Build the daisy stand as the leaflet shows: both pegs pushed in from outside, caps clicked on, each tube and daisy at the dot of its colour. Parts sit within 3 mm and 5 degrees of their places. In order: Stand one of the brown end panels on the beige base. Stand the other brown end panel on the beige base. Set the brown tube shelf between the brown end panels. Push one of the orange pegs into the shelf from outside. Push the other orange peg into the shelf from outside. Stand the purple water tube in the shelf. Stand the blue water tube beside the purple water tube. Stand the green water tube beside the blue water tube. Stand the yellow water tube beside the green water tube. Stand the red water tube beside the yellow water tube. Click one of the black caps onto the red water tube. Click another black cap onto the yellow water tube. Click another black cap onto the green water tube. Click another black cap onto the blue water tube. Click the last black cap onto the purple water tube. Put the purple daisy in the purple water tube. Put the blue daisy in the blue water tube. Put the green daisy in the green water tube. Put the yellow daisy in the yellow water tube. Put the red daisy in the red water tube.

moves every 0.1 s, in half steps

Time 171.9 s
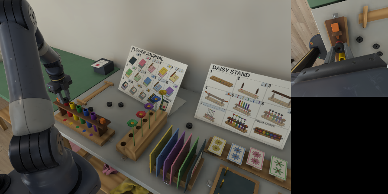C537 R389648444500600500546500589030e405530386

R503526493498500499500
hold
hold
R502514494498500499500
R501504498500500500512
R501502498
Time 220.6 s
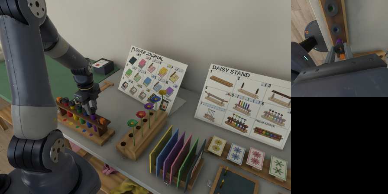C537 R431643417500600500547500588030e424518365

hold
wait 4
R502510501503500499500
R502518501
R500516500
R499508497
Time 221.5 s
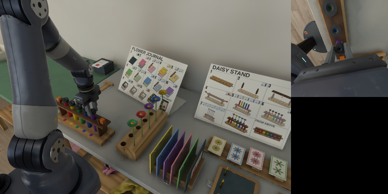C537 R431645417500600501547499588030e425519367

R501504498
R501504498
R501506498
R501506498
hold
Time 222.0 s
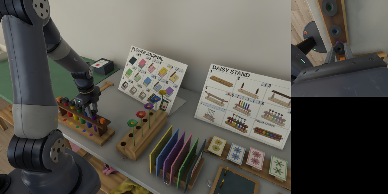C537 R431647417500600501547499588030e425519369

hold
hold
R501506498
R500514496
R500518496
R501522494497500501500
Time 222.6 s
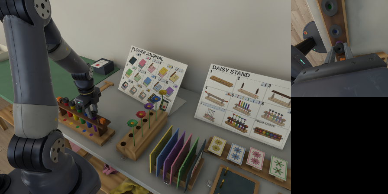C537 R431648417500600501547499588030e425520370

R500522496
hold
hold
R502512496500500500500
R501504498500498500512
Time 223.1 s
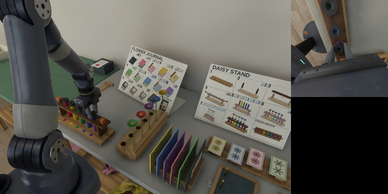C537 R431649417500600501547499588031e425520370

hold
R500500500
hold
R500494500
R502482501
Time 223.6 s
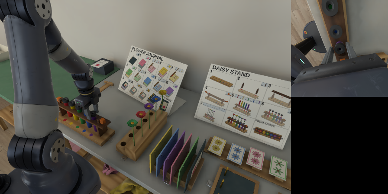C537 R431648417500600500546500589042e425520370

R503468499
R511462494500498500500
R520462494500494500512
R521474496500492500500
R517486496500490500500
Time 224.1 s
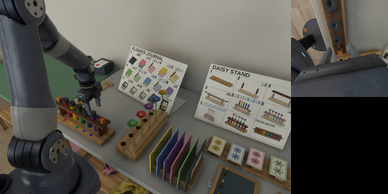C537 R434640416500600500542499591054e425517362

R524488495500486500500
R540482493500480500500
R564474488500476500500
R583468484500474500500
R595466482501474498500
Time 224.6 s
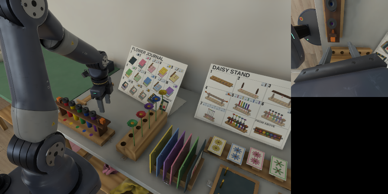C537 R450633414500600501522499598054e429516357

R599466482501478498500
R599466482500478500500
R599466482500476500500
R599468482499474497500
R599468482499472497500
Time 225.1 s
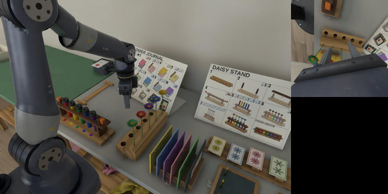C537 R475625410500600501502499600054e435516354

R593470481501472498500
R586472483501474498500
R568480488498480499500
R549490493498484499500
R527508494
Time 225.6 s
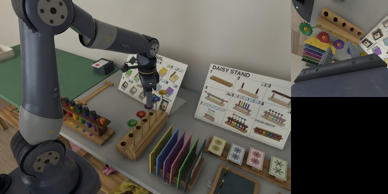C537 R496619406500600501479499598054e443518355

R511518494501498498500
R503514497
hold
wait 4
R500500500
hold
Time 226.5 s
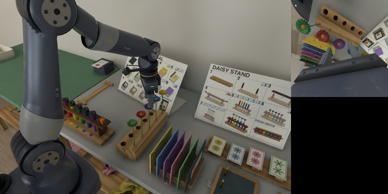C537 R497622406500600501479499598054e445519356

hold
hold
R498510499
R501522498
R501528498
R501526498500500500497
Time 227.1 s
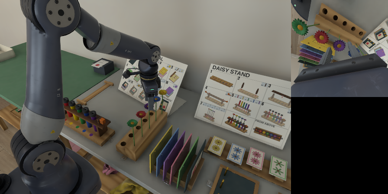C537 R497626406500600501479499598054e446519358

R500524500500500500496
R498520499
R499510497500500500497
hold
R501500498500500500497
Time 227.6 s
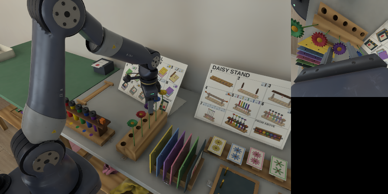C537 R497630406500600501479499598047e448520359

hold
R500500500500500500497
hold
hold
hold
R499498497502500501497
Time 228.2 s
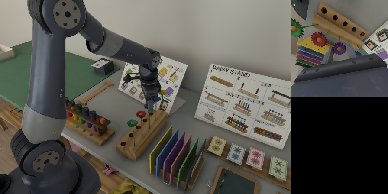C537 R497630406500600501479499598041e448521359

R499498497502500501496
hold
R500500500
hold
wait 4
R499484497
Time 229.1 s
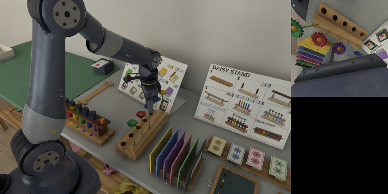C537 R497630406500600502479498598037e448520359

R501464498
R500448500
R498440499
R498436499
R494440499
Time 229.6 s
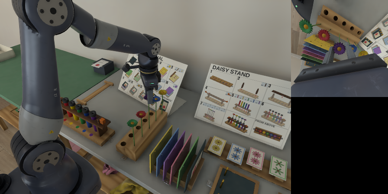C537 R497618406500600502479498598037e443518354

R477450503500498500500
R456466507
R432472510498498499500
R414472513498496499500
R406470516500496500500
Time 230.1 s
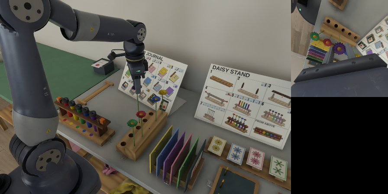C537 R482606409501600501477499597037e433514348

R401470516501496503500
R401470516499496502500
R401470516499496502500
R401470516499496502500
R400470515499496502500
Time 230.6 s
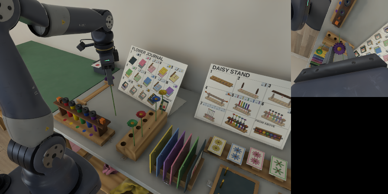C537 R455598413501600500473500596037e423512340

R404472515501496503500
R410474516501496503500
R425478513
R443488510499498502500
R466506507
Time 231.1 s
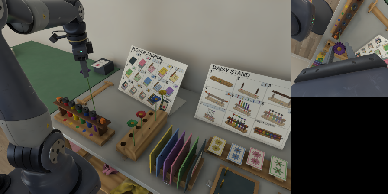C537 R433592416500600500470500595037e420512336

R483518504
R496516500
hold
hold
hold
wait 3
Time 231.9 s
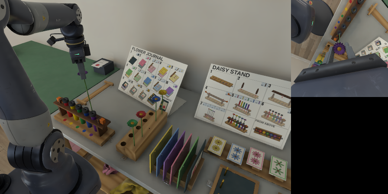C537 R431595417500600500470500595037e420512337

hold
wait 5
R505508498501500503500
R506518496502500505500
R506524496
R503526497
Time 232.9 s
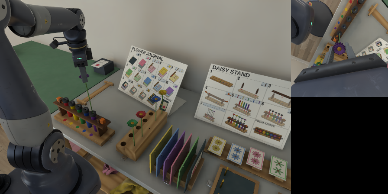C537 R432598417497600501470498595037e421512337

R500534500
R498546499
R499562497
R501576498
R500582500
